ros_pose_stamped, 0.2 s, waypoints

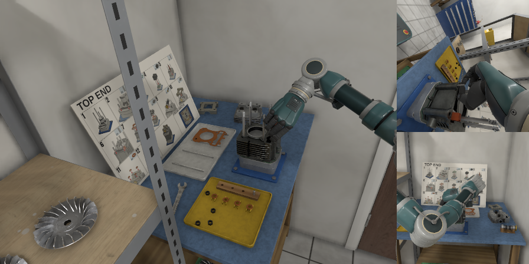R 346 -458 938, 52 14 -84, -3 99 15, 0, tips 18 36 106, 19 54 108, 7 44 67, -10 41 60, -21 41 55. Base. Camera 206 216 1443, 41 -72 -57, -90 -43 -10
pose: {position: {x: 0.3462, y: -0.4582, z: 0.9383}, orientation: {x: 0.007, y: 0.960, z: 0.076, w: 0.269}}
gripper: {position: 0.0000}
thumb: {thumb_x: 0.0179, thumb_y: 0.0359, thumb_z: 0.1063}
index: {index_x: 0.0188, index_y: 0.0537, index_z: 0.1081}
middle: {middle_x: 0.0067, middle_y: 0.0435, middle_z: 0.0671}
ring: {ring_x: -0.0095, ring_y: 0.0411, ring_z: 0.0604}
little: {little_x: -0.0213, little_y: 0.0406, little_z: 0.0547}
base: {forward: 0.0000, left: 0.0000, turn_left: 0.000}

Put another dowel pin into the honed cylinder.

pose: {position: {x: 0.3463, y: -0.4605, z: 0.9372}, orientation: {x: 0.010, y: 0.961, z: 0.074, w: 0.267}}
gripper: {position: 0.0002}
thumb: {thumb_x: 0.0177, thumb_y: 0.0390, thumb_z: 0.1049}
index: {index_x: 0.0189, index_y: 0.0513, index_z: 0.1068}
middle: {middle_x: 0.0066, middle_y: 0.0436, middle_z: 0.0671}
ring: {ring_x: -0.0098, ring_y: 0.0413, ring_z: 0.0595}
little: {little_x: -0.0207, little_y: 0.0398, little_z: 0.0550}
base: {forward: 0.0001, left: 0.0000, turn_left: 0.000}
